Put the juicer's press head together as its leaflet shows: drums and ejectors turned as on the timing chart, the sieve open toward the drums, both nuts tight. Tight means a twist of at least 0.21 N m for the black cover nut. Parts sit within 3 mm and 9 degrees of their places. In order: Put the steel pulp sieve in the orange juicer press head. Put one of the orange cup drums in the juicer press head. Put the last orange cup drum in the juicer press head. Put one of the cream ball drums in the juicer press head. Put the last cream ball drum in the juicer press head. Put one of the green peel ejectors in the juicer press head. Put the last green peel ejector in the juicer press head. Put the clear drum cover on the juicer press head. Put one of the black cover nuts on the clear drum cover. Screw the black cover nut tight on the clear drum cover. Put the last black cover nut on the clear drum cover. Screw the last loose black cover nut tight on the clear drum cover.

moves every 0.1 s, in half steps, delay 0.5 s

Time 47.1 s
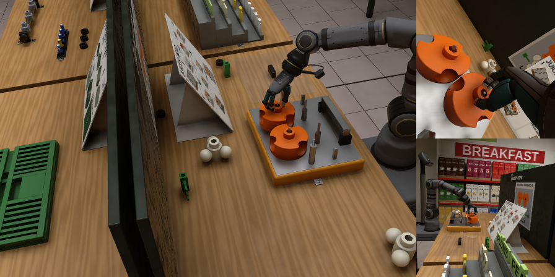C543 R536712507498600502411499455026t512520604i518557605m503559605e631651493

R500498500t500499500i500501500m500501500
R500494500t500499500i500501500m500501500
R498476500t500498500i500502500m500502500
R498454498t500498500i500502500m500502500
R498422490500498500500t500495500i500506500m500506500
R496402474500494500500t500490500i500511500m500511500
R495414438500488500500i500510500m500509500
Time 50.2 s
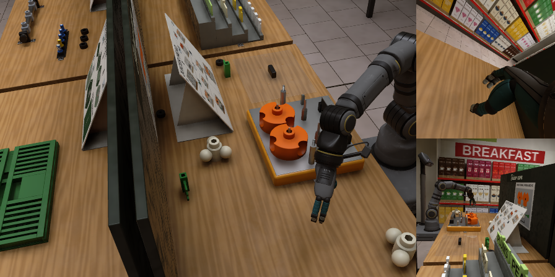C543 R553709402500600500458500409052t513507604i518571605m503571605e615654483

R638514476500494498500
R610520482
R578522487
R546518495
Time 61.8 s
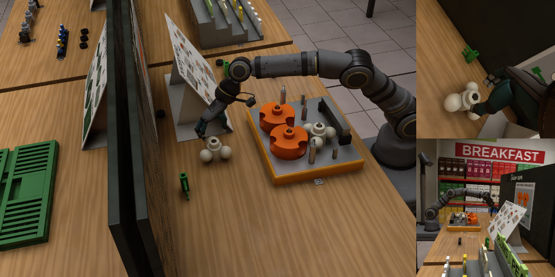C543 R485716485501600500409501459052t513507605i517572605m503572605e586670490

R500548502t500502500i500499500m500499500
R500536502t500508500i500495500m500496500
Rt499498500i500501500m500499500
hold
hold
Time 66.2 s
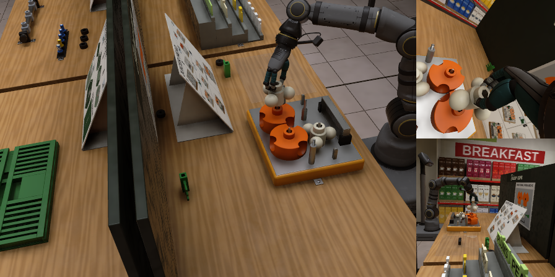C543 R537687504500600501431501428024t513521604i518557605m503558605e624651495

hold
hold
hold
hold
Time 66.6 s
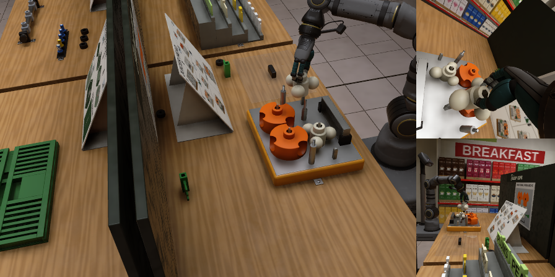C543 R556686511500600500442500419024t513521604i518557605m503558605e635651495

hold
R502516498500498502500
R504532496502498506500
R504550496
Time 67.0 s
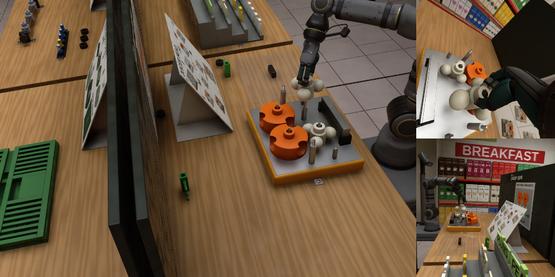C543 R559690512501600500444501417024t513521604i518557605m503558605e637651494

R502558498
R500552500t502516495m500493497
R498542500
R498532500
R498528500
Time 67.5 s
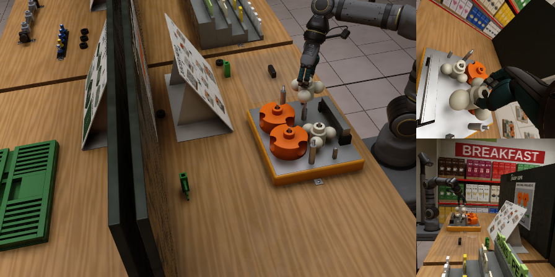C543 R559692512500600501444500417024t513521604i518557605m503558605e637651494

R498530500
R500534500
R500538500
R500540500
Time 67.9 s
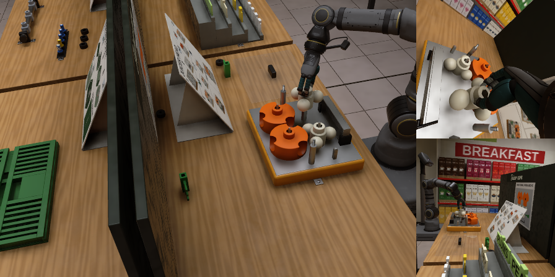C543 R560701511498600501444500417024t513521604i518557605m503557605e639652494

R498540500
R498538500
R500526500
R500516500
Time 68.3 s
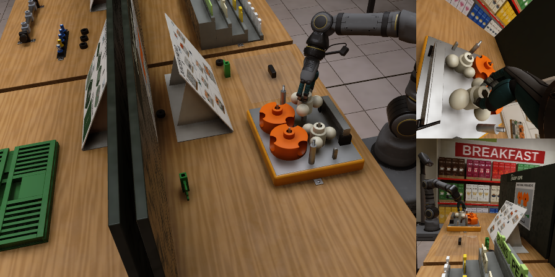C543 R559706511498600501444500417024t514521604i518557605m503557605e639651494

Rt500516496m501494498
hold
hold
Rt500513497i499493498m501495498
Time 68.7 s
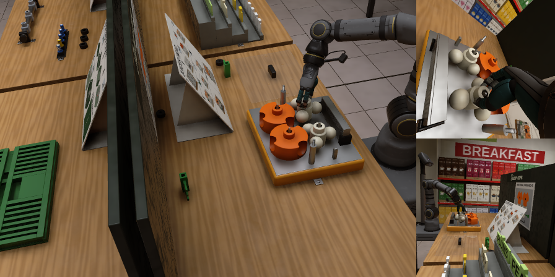C543 R559712511498600501444500417024t514521604i518557605m503557605e638651494

R498498500t500504499i500498499m500498499
Rt501500500i500501500m500501500
R498492500t501499500i500501500
R498476500t500498500i500502500m500502500
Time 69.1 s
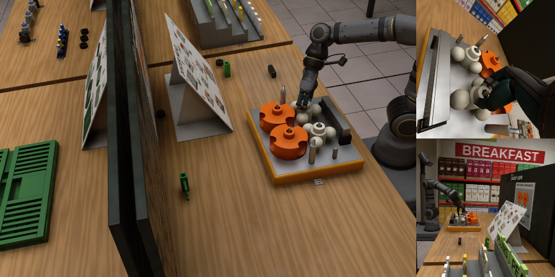C543 R560714511498600501444500417024t513520604i518557605m503557605e638651494

R494458496t500498500i500502500m500502500
R480436480498504502500t500495500i500505500m500506500
R461424459496510502500t500491500i500509500m500509500
R439434433494518504500i500508500m500508500
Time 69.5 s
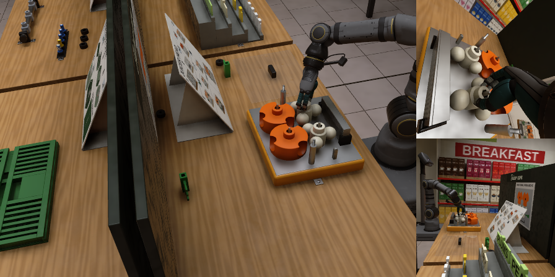C543 R559714511498600501444500417026t513519604i518558605m503558605e637651494

R419452413492522506500
R408472398490526508500
R402482392490526510500
R402490388490528510500
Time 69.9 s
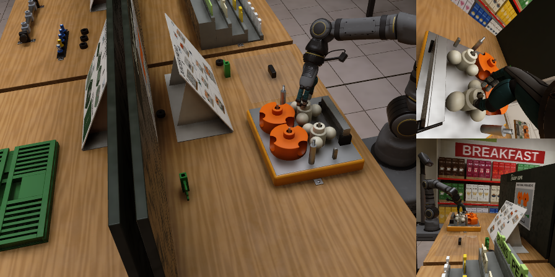C543 R559709510498600501444500417032t513517604i518561605m503561605e638651494

R402494388490528510500
R400500386490528510500
R400506386490528512500
R400512388490528512500
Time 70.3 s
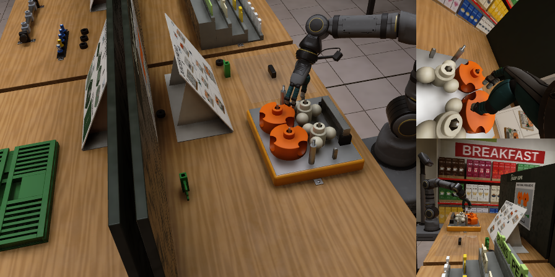C543 R548700499496600498436496423047t513509604i518569605m503569605e637651494

R402518388490528512500
R402524388492528512500
R402528388492528514500
R400530388492528514500
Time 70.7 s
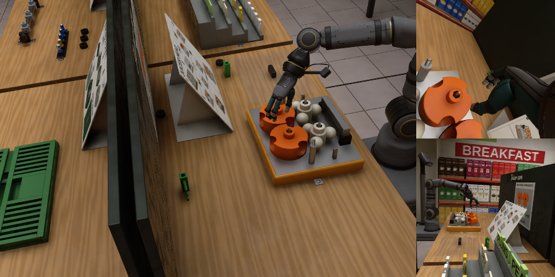C543 R533699481491599494426490434048t513509604i518569605m503569605e632651493

R400532392492528514500
R394534408494526512500
R387534428494526510500
R383534458496526508500
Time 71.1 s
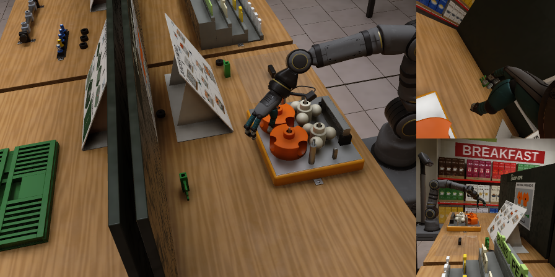C543 R518701464485599492417483447048t513509604i518569605m503569605e622652492

R380532486498524506500
R382534510500520504500
R386534528502518502500
R389538542
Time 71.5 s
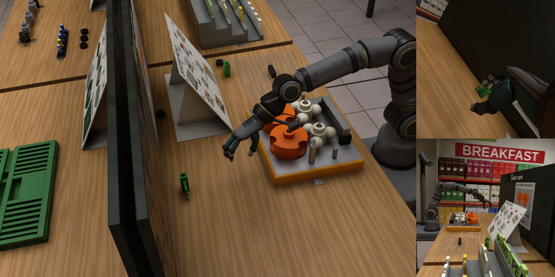C543 R502705447478597491411476460048t513509604i518569605m503569605e609655487

R399538550500510502500
R417536551
R437530545
R461518531
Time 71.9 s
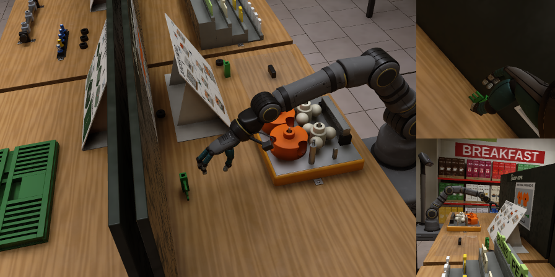C543 R484710442475596492408474472048t513509604i518569605m503569605e594664479

R480510520
hold
hold
hold
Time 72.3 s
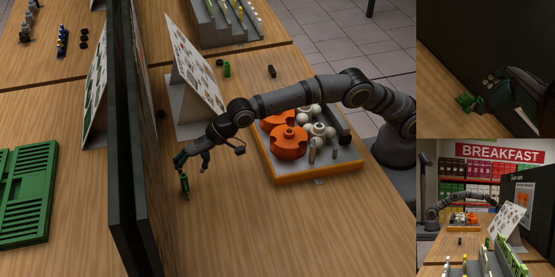C543 R468716448474596493406474478048t513509604i518569605m503569605e580678478

hold
R500510502t499504500i500497500m500497500
R498520502t499506500i500495500m500495500
R498534502i500495500
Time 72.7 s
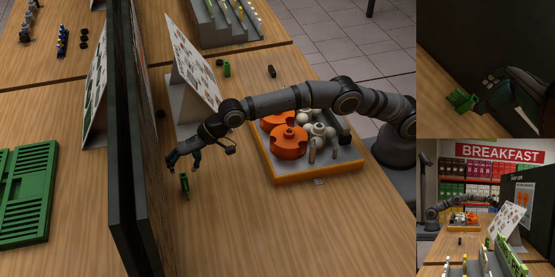C543 R463718452474596493406473478048t513509604i518569605m503569605e576683480

R500542502t500505500i500495500m500495500
R500542502t500501500i500499500m501500500
R500534502502500502500t501507499i500496500m500498500
R500522502t500501500i499500500m500500501
Rt501507499i500495499m500497499
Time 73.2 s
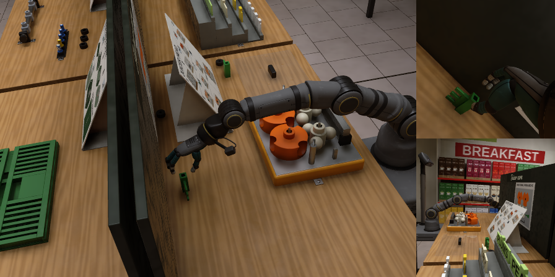C543 R463719452473596494406473478043t513511604i518567605m503567605e576683480

R500504500500500500500t500499500i500500501m500499500
Ri500501500m500499500
hold
hold
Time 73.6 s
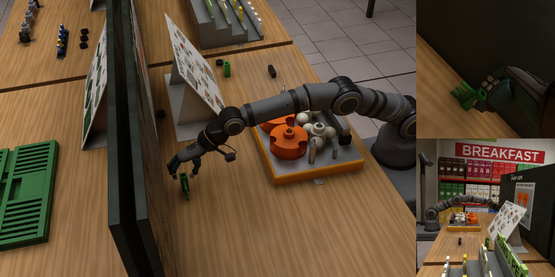C543 R463726452473596494406473478035t513516604i518563605m504564605e576684480

Rt500502500i500497500m500497500
Rt500504500i500496500m500495500
Ri500496500m500495500
Rt500503500i500496500m500495500
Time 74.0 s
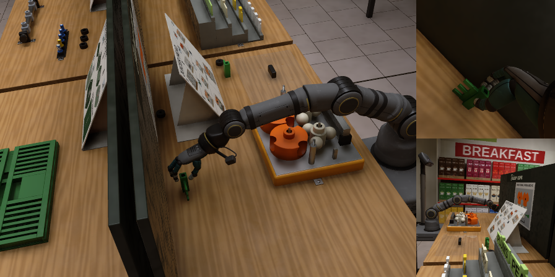C543 R463727452473596494406472478030t513518604i518561606m503562605e576684480

Rt500503500i500496500m500495500
Ri500496500m500495500
Rt500503500i500496500m500495500
Rt500498500i500496500m500500499
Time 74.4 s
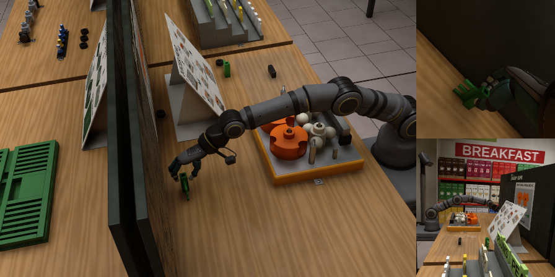C543 R463727452473596494406472478026t513520604i518559605m503558605e576684480

Rt500501500i500499500m500499499
Rt500507499i500498499m500497499
R500498502t501513497i500495498m500495499
R500494502t501513497i500494498
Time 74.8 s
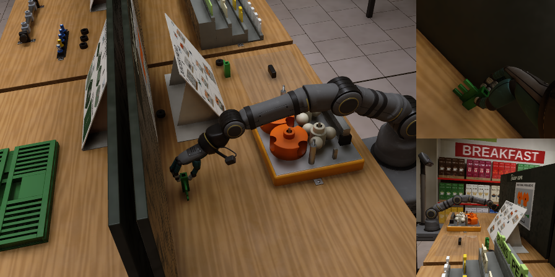C543 R463727452473596494406472478020t513522604i518555605m503554606e576684480

R502488504i500493498m500494498
R506478514
R513466530500498500500t500512497
R533460549500488500500
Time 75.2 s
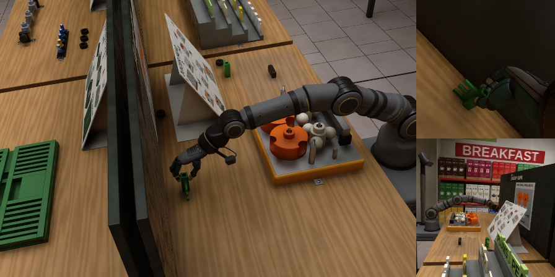C543 R463727452473596494406472478018t513522604i518553605m503553605e576684480

R557458563500476500500
R583460565500462500500
R601464558500448500500
R613464550500440500500
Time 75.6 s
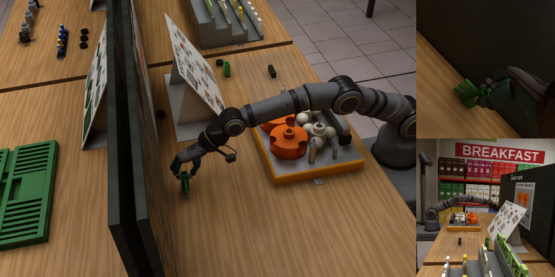C543 R463725453473596494406472478017t513523604i518553605m503552605e576683480

R617458546500436500500
R611438548500450500500
R603422552500466500500
R601420564500488500500
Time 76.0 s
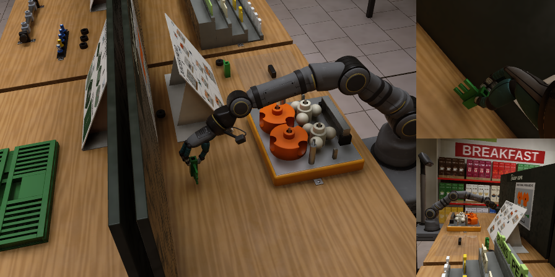C543 R472720463474596491410472467017t513523604i518553605m503552605e582673489

R605428578500506498500
R608436588500516498500
R612444594500522498500
R612448598500524498500
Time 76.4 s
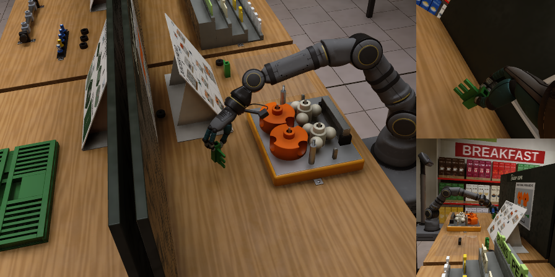C543 R489713470477596484423472442017t513523604i518553605m503552605e593665504

R614452598498526498500
R614458600498526498500
R614462600498526498500
R616466602500526498500
